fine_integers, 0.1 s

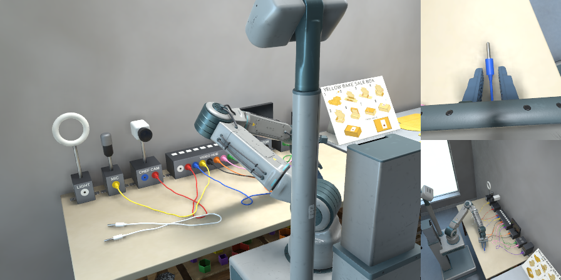R 368 -277 40, -12 -48 -87, -96 27 -1, 22. Base. Camera -633 593 703, 86 -37 -35, -41 -91 -6
36811,-27676,3997,16352,-21521,4406,2227,0,0,0

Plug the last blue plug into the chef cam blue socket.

36702,-28297,2305,16352,-21533,4430,2227,12,0,-4
